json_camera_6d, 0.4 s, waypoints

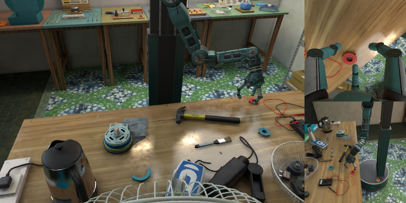R 537 -22 1252, 0 81 59, -32 -56 77, 78, tips 0 -48 153, 41 24 152, -41 24 152. Base. Camera 766, 0 -81 -59
{"arm": {"position": [0.537, -0.022, 1.252], "rotation": [-0.948, 0.186, -0.259, -0.319, -0.559, 0.765], "gripper": 0.078, "thumb": [0.000, -0.048, 0.153], "index": [0.041, 0.024, 0.152], "middle": [-0.041, 0.024, 0.152]}, "base": [0.000, 0.000, 0.000]}

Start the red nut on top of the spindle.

{"arm": {"position": [0.580, -0.028, 1.270], "rotation": [-0.888, 0.275, -0.369, -0.460, -0.520, 0.720], "gripper": 0.078, "thumb": [0.000, -0.048, 0.153], "index": [0.041, 0.024, 0.152], "middle": [-0.041, 0.024, 0.152]}, "base": [0.000, 0.000, 0.000]}
